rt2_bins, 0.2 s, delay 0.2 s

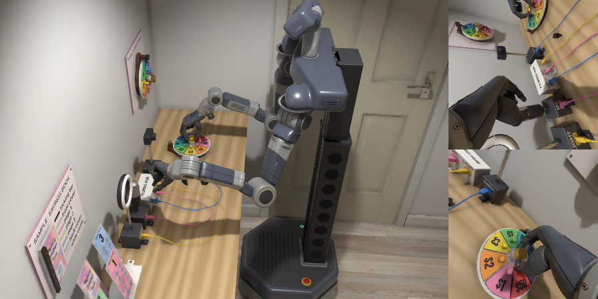R 510 -130 873, 0 1 -100, 99 17 0, 24, tips 15 28 124, 24 66 126, 6 67 125, -9 41 57, -21 41 51. L 580 346 992, 62 16 -77, -26 97 0, 8, tips 15 -30 124, 15 -63 126, 7 -44 74, -10 -40 66, -22 -40 59. Base. Camera 242 1578 2148, 5 -79 -62, -100 -7 1

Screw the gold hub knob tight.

0 128 128 128 128 129 46 231 128 128 128 128 128 128 128 128 128 128 128 128 128 128 128 128 128 128 128 128 128 234 128 128 128 128 128 128 128 128 128 128 128 128 128 128 128 128 128 128
